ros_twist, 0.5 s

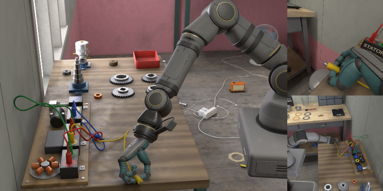R 468 319 0, -25 49 -84, 89 46 0, 3, tips 15 27 90, 16 48 91, 5 37 59. Camera 371 1163 645, 9 -90 -43, -100 -9 0

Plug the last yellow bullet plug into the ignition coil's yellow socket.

twist: {linear: {x: -0.007, y: -0.069, z: 0.118}, angular: {x: -0.10, y: -0.21, z: 0.17}}
gripper: {position: 0.000}
thumb: {thumb_x: 0.000, thumb_y: -0.007, thumb_z: 0.003}
index: {index_x: -0.001, index_y: 0.004, index_z: 0.002}
middle: {middle_x: 0.000, middle_y: 0.000, middle_z: -0.008}
